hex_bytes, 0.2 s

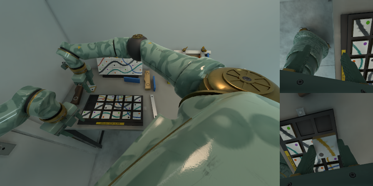R -291 412 369, 1 100 -2, 1 2 100, 45. L -291 429 144, 1 100 0, 33 0 94, 64. Base. Head -47 52. Camera 532, 0 78 62, 100 0 0

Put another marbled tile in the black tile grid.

8D67CF9EA7FB7FF818AE98008008008008008006B7800800800800800
